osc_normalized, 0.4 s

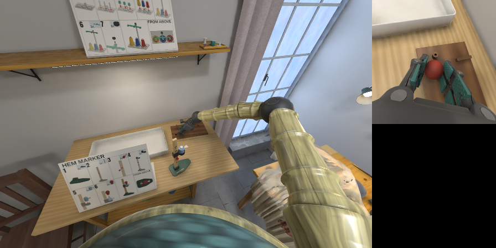R 859 115 57, 10 56 -82, 98 -18 0, 37. Camera 134 7 817, 73 7 -68, 9 -100 0

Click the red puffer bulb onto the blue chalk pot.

[-0.253, -0.095, 0.326, 0.000, 0.004, 0.188, 1.00]
